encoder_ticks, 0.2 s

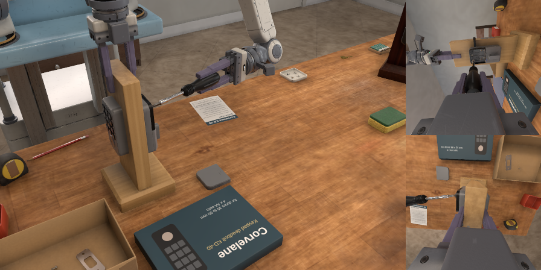R joints -24 30 88 0 62 25, 711 8 285, 1 0 -100, 0 -100 0, 35. L joints 35 63 96 68 98 109, 695 205 223, 21 -98 -1, 0 1 -100, 29. Torso joints 726. Camera 1365 -194 649, -69 41 -60, 52 86 -1
1772,2392,3045,2045,2750,2328,35,2450,2764,3144,2823,3159,3290,29,726

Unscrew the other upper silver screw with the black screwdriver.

1770,2396,3053,2047,2743,2326,25,2449,2770,3140,2826,3161,2936,19,726
